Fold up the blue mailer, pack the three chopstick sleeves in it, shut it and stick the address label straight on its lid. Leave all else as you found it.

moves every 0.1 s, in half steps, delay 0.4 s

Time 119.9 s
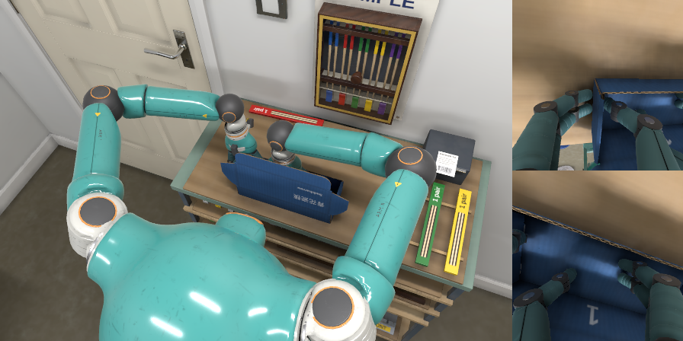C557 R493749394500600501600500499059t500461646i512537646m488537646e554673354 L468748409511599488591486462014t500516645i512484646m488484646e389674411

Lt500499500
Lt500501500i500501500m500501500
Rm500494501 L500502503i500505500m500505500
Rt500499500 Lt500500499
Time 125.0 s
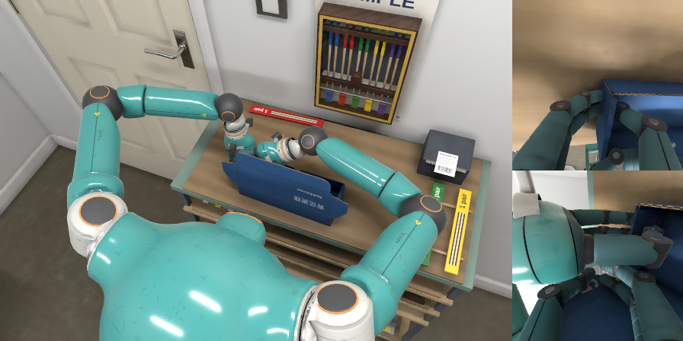C557 R461729399414551506550585482005t500488645i512511646m488510646e563700341 L467748410510599488591486461000t500518643i512501645m488500644e388674411

R506518498
R506520498i500507503
R506522498i500510504m500502501 L500506500
R506524498i500514505 L500508500
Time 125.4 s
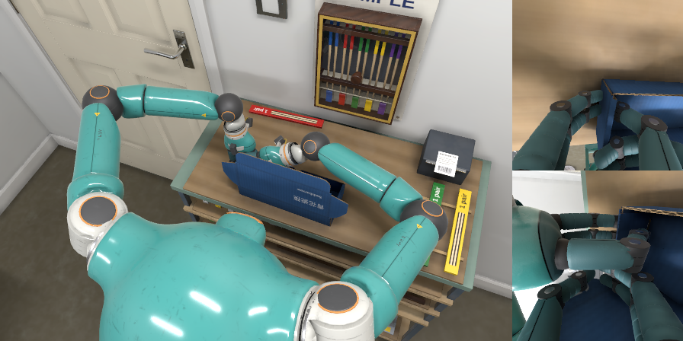C557 R462734399414551508549585481003t500488645i512506645m488510646e564702340 L467748410510599488591486461000t500518643i512501645m488500644e388674411

R508528497i500518506m500506502 L500510500
R508528497i500521508m500509503 L500510500
R506526498i500524509m500511504 L500510500t500479491i500517490m500515492
Ri500528510m500513505
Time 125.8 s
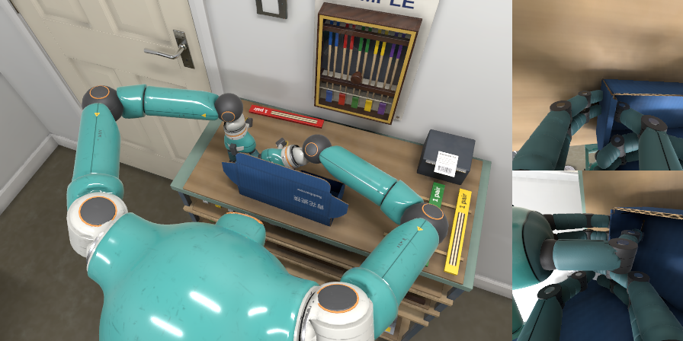C557 R463735399414551509548585482000t500488645i512499642m488505645e564703339 L467748410510599488591486461000t500518643i512501645m488500644e388674411

Ri500531511m500515506 Lt500478490i500515492m500513494
R503522500i500533511m500517506
Ri500536511m500518506
Ri500538511m500519506
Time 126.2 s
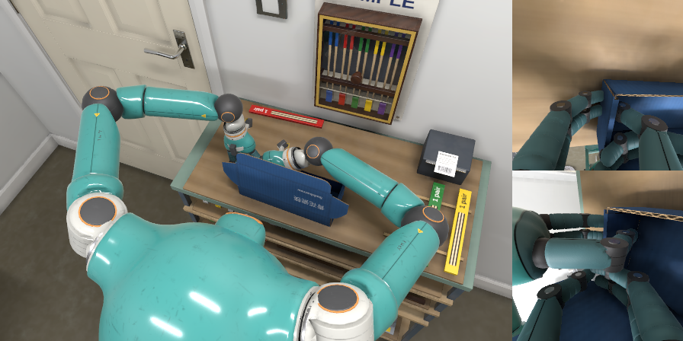C557 R464737398414550509548586482000t500488646i512498640m488503643e565705338 L467748410510599488591486461000t500519644i512502644m488501643e388674411

Ri500540510m500520506
Ri500542510m500521506
R504526499i500544509m500521506
R510508500i500545508m500522506
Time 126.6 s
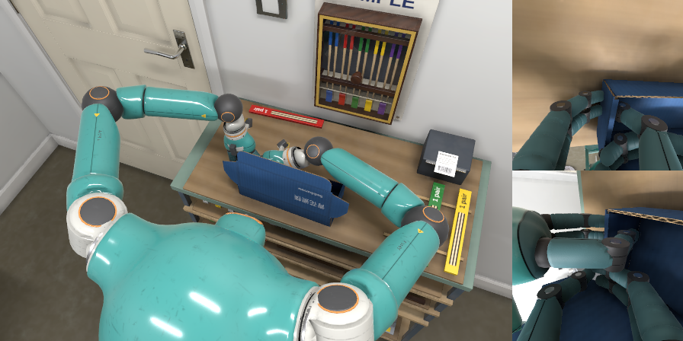C557 R464736398414550509548586482000t500488646i512499642m488504644e565705338 L467748410510599488591486461000t500519644i512502644m488501643e388674411

R519488498i500547508m500522506
R538474487i500544506
R558472474m500502501
R545476477i500498499m500488497 Lt500477489i500514492m500512494
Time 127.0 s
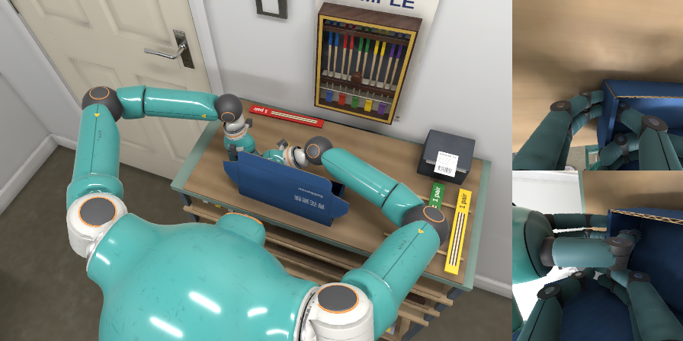C557 R464735398414550509548586482001t500488646i512503644m488508646e565704338 L467748410510599488591486461000t500519644i512502644m488502643e388674411

R519488488i500471496m500485496
Ri500468495
Ri500478496m500494498
R500502503i500489497
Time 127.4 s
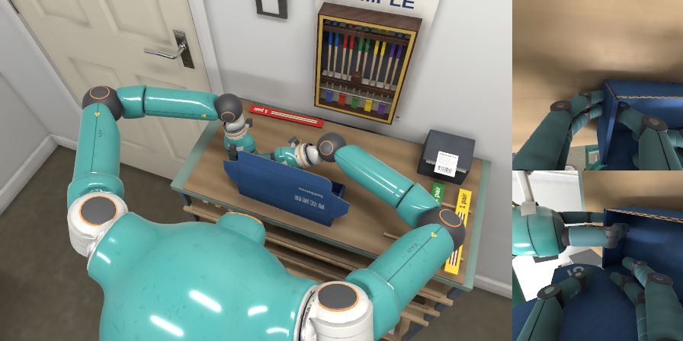C557 R473730395415551509549585481031t500488646i512546652m488525651e571701334 L467748410510599488591486461000t500520644i512502644m488502643e388674411

hold
R507504500500498490500t500493500i500505499m500506500
R525506497498494464500t500485500i500515500m500515500
R540506497495488444500t500478500i500523500m500523500e497402540
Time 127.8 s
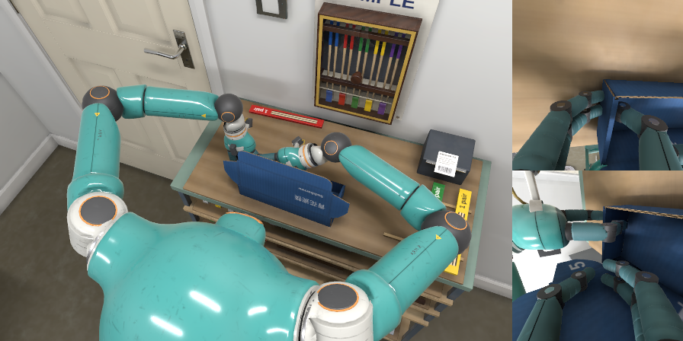C557 R474729394415551509549585481009t500488646i512516648m488512647e573700332 L467748410510599488591486461000t500520644i512502643m488502643e388674411

R546506498497488435500t500476500i500524500m500524500
R548510497496488434500m500517500
R545510494496488434500
R545512497497486435500
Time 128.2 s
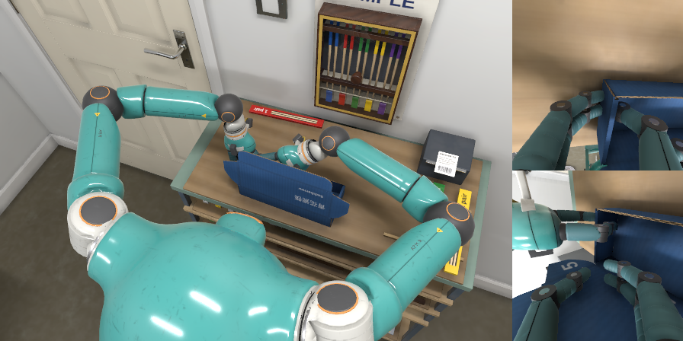C557 R478730394424565505564575482025t500478646i512520647m488520647e573694334 L467748410510599488591486461000t500520644i512502643m488502643e388674411

R542516496497486435500
R538526497497490445500 Lt500476488i500513493m500511494
R522544499498494467500
R509556498
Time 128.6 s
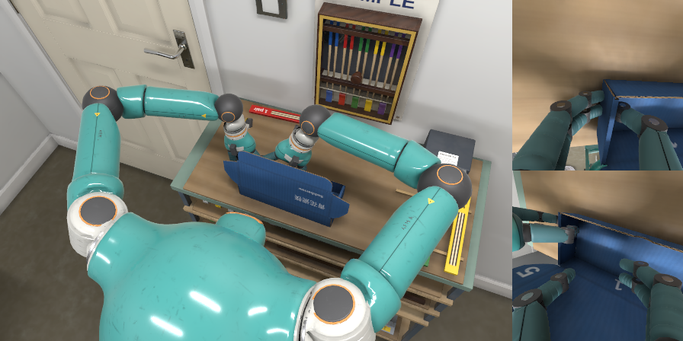C557 R488732393459591499590541487063t500459646i512539647m488539647e568674344 L467748410510599488591486461000t500520644i512502643m488502643e388674411

R502552499500500497500e492520506
R500542500
R500536500
R500530500
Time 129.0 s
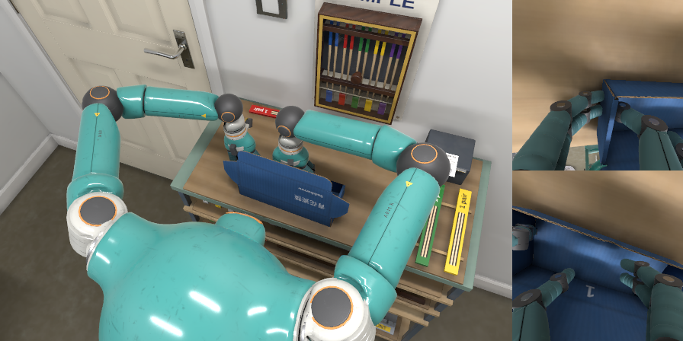C557 R496740392497600495600503495065t500458646i512540646m488540647e558667351 L467748410510599488591486461000t500519644i512502643m488502643e388674411

hold
R500512500
Ri500501501m500501500
hold
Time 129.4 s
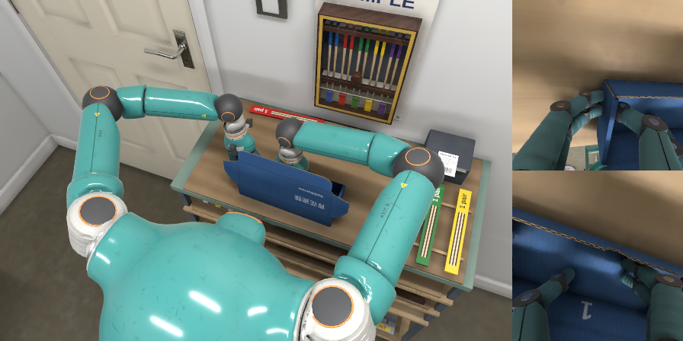C557 R496748392498600495600502494065t500458646i512540646m488540647e557672352 L467748410510599488591486461000t500519644i512502644m488501643e388674411

hold
Ri500501502 L501500502
Lm500510495
L501502502
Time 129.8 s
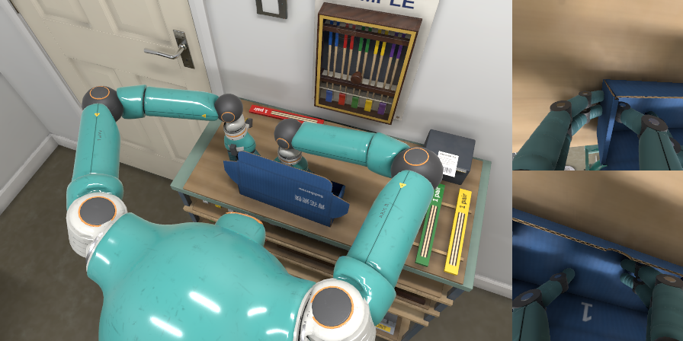C557 R496749392499600496600501494066t500458646i512541646m488541647e557672352 L467748410510599488591486461000t500519644i512502644m488501643e388674411

hold
Ri500501502 Lt500483492i500509496m500507497
R500514500 Lt500495498i500503499m500502499
Lt500501500i500499500m500499500
R502516499i500501502 Lt500502500i500498500m500498500
L503496500t500503500i500497500m500497500
L507474500500502500500t500504500i500494500m500494500
L512448499499506498500t500507501i500481501m500482502
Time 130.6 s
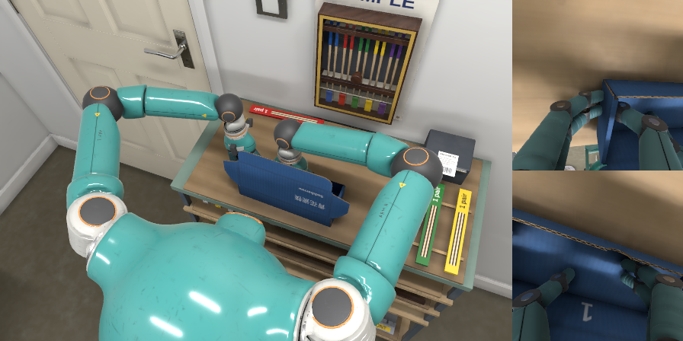C557 R496749392499600496600500494066t500458646i512541646m488541647e556672353 L467748410510599488591486461001t500520644i512502644m488501644e388674411

L510432500501510494500t500504501i500477501m500481502
L504434502504518489500t500501501i500481502m500485502
L488454507508530477500t500497500i500493501m500493501
L472476509511542464500t500495500i500500501
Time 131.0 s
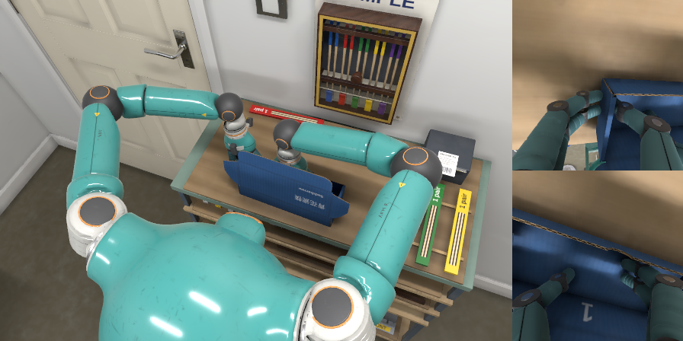C557 R496749392500600496600500494066t500458646i512541646m488541647e556672353 L468746410510599488591486461009t500524644i512498644m488497644e388673411

Ri500502502 L466486511513546458500
L468488511512548456500
L470488513512548456500
L468488511513548458500
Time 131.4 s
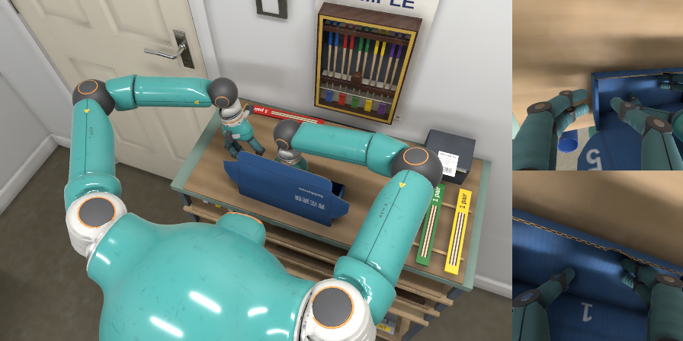C557 R496749392500600496600500494066t500458646i512540646m488541647e556672353 L468733410518598489582479447031t500527645i512477646m488479646e383668410

L469488508513548458500
L468490501513548458500
Ri500502502 L469492488513548458500
L470494473513550458500
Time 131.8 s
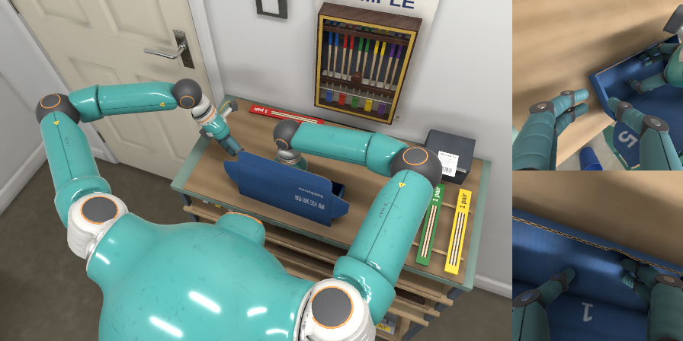C557 R496749392500600496600500494066t500458646i512541646m488541647e556672353 L462730412542590488554465423027t500523645i512479646m488479646e363670402

L471496467515550459500e469518471
L470498463515548459500e474518475
L470494453513542463500
L471494444510534473500
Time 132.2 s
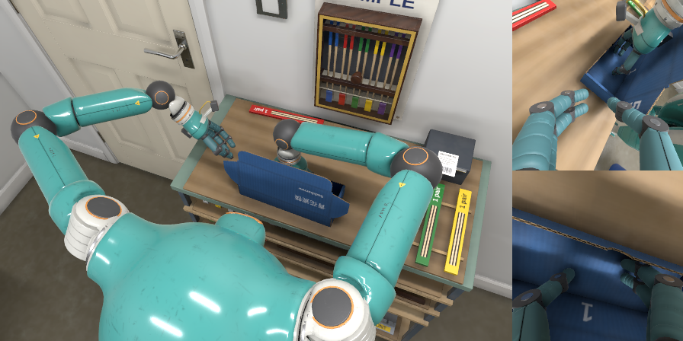C557 R496749392500600496600500494066t500458646i512541646m488541647e556672353 L455727411564573476506464407027t500523645i512479646m488479646e350673393

L484490438505520486500
L503492440
L529498466
L545504497500500500500
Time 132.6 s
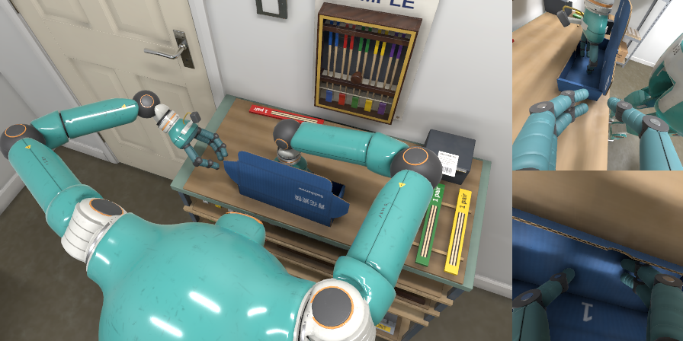C557 R496748392500600496600500494066t500458646i512541647m488541647e556672353 L448725402572556459466478409027t500523645i512479646m488479646e344677387

L545508527
L543510541
Ri500498502 L551510535e542528536
Ri500497502 L558508514e543522535
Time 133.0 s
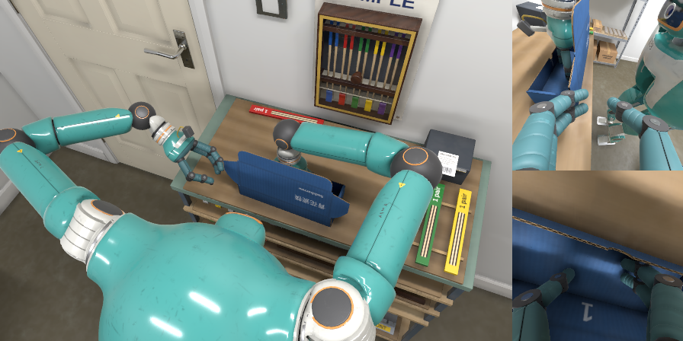C557 R496748392500600496600500494066t500458646i512542647m488541647e556672353 L448723390572552455457482411026t500523645i512479646m488479646e341676384

L557502490i500497501e535516527
Ri500496501 L548500474e526510518
L527500480i500497501
R500516500i500496501
